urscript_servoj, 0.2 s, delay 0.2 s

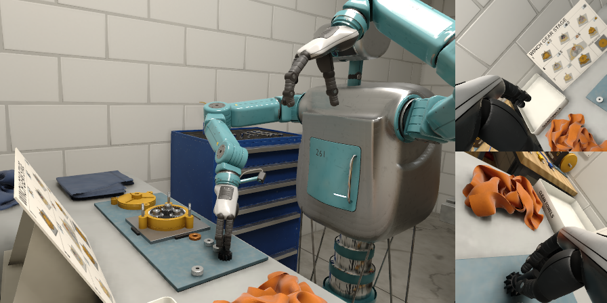R joints 92 19 -104 94 59 -43 40, 510 31 856, 0 -1 -100, 64 77 0, 9, tips 15 35 125, 21 60 126, 4 57 126. L joints 113 49 -56 116 83 -111 62, 446 220 1212, 0 0 -100, -100 0 0, 96, tips 15 12 123, 21 -106 124, 4 -106 125. Torso joints 272. Base. Camera 903 709 1226, -49 -85 -18, -87 49 4
servoj([1.6133, 0.3312, -1.8167, 1.6477, 1.0217, -0.7583, 0.7000]) # right
rq_move(232) # right
set_thumb([0.015, 0.035, 0.125]) # right
set_index([0.021, 0.060, 0.126]) # right
set_middle([0.004, 0.057, 0.126]) # right
servoj([1.9736, 0.8468, -0.9687, 2.0252, 1.4558, -1.9451, 1.0773]) # left
rq_move(0) # left
set_thumb([0.015, 0.012, 0.123]) # left
set_index([0.021, -0.106, 0.124]) # left
set_middle([0.004, -0.106, 0.125]) # left
set_torso([0.272])
set_base([0.000, 0.000, 0.0000])

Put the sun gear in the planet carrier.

rq_move(255) # right
set_thumb([0.016, 0.042, 0.123]) # right
set_index([0.021, 0.056, 0.125]) # right
set_middle([0.004, 0.055, 0.125]) # right
